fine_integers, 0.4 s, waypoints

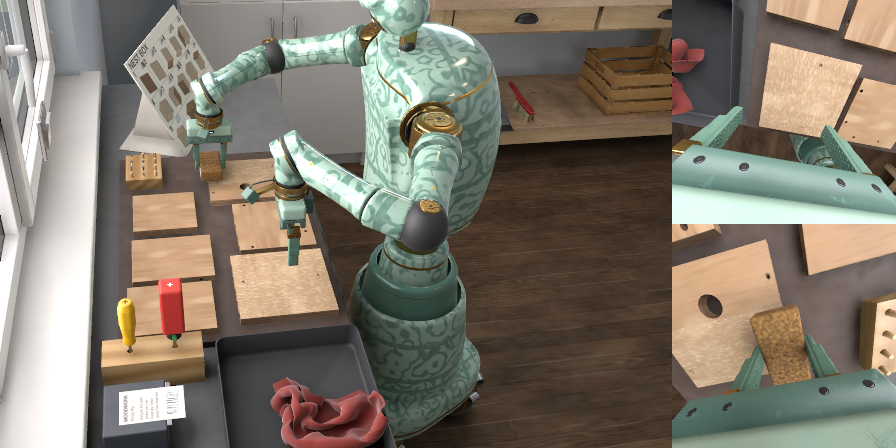R 533 -165 68, 1 0 -100, 100 1 1, 54. L 402 340 191, 1 0 -100, 0 -100 0, 110. Base. Camera 610 1639 1215, -18 -78 -59, -98 19 6
53310,-16541,6811,22033,22306,206,5386,40217,34009,19149,-31395,-28,-79,11000,0,0,0

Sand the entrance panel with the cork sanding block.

50917,-16576,5494,22433,22679,-657,4387,40243,34003,19106,-31392,-31,-69,11000,3,2,2
